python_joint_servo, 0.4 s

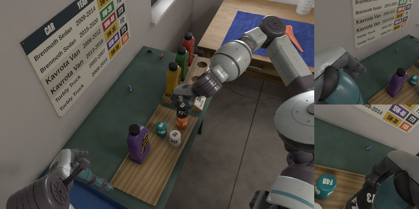R joints 148 41 -98 127 -109 92 -81, 657 -71 181, 0 0 -100, 97 -25 0, 48, tips 22 23 153, 30 91 155, 6 91 154. L joints 133 74 -49 87 -66 100 -156, 618 477 467, -19 -48 -86, -97 24 8, 119, tips 21 14 152, 30 -130 154, 6 -130 154. Torso joints 280. Camera 250 640 1132, 41 -52 -75, -82 -58 -4
right.servo_j([2.579, 0.714, -1.703, 2.208, -1.911, 1.602, -1.411])
right.gripper.move(0.048)
right.move_thumb(0.022, 0.023, 0.153)
right.move_index(0.030, 0.091, 0.155)
right.move_middle(0.006, 0.091, 0.154)
left.servo_j([2.323, 1.288, -0.855, 1.518, -1.150, 1.750, -2.717])
left.gripper.move(0.119)
left.move_thumb(0.021, 0.014, 0.152)
left.move_index(0.030, -0.130, 0.154)
left.move_middle(0.006, -0.130, 0.154)
torso.move(0.280)

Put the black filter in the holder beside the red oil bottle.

right.servo_j([2.584, 0.888, -1.735, 2.194, -1.938, 1.615, -1.469])
right.gripper.move(0.033)
right.move_thumb(0.025, 0.056, 0.144)
right.move_index(0.029, 0.069, 0.150)
right.move_middle(0.007, 0.079, 0.151)
left.servo_j([2.324, 1.288, -0.855, 1.518, -1.151, 1.751, -2.716])
